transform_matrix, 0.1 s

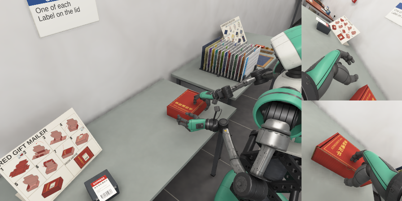R 476 -67 78, 26 -3 -97, 96 -8 26, 66, tips 15 8 124, 23 88 125, 6 91 125, -10 40 66, -21 39 60. L 477 171 162, 91 -38 -15, -39 -92 0, 41, tips 15 -19 125, 24 -75 125, 6 -75 125, -10 -40 66, -21 -39 59. Base. Camera 62 977 930, 50 -63 -59, -81 -59 -6
right matrix: 0.085 0.963 0.256 0.476 0.996 -0.080 -0.033 -0.067 -0.011 0.258 -0.966 0.078; gripper: 0.066; thumb: 0.015 0.008 0.124; index: 0.023 0.088 0.125; middle: 0.006 0.091 0.125; ring: -0.010 0.040 0.066; little: -0.021 0.039 0.060
left matrix: 0.141 -0.387 0.911 0.477 -0.060 -0.922 -0.382 0.171 0.988 -0.001 -0.154 0.162; gripper: 0.041; thumb: 0.015 -0.019 0.125; index: 0.024 -0.075 0.125; middle: 0.006 -0.075 0.125; ring: -0.010 -0.040 0.066; little: -0.021 -0.039 0.059
base: 0.000 0.000 0.000

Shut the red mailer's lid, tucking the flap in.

right matrix: 0.086 0.964 0.253 0.475 0.996 -0.081 -0.033 -0.067 -0.011 0.255 -0.967 0.072; gripper: 0.063; index: 0.023 0.085 0.125; middle: 0.006 0.086 0.125
left matrix: 0.141 -0.387 0.911 0.478 -0.060 -0.922 -0.382 0.170 0.988 -0.001 -0.154 0.162; middle: 0.006 -0.076 0.125; little: -0.021 -0.039 0.060
